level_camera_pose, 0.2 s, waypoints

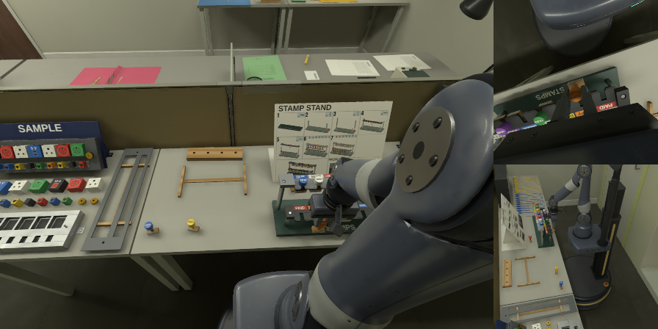R 220 593 283, 0 100 1, -100 0 -1, 22. Head -3 50. Camera 717, 0 77 64, 100 0 0
R555648321500600501400500499022 E500500

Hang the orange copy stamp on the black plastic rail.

R555648321500600501400500499000 E499500
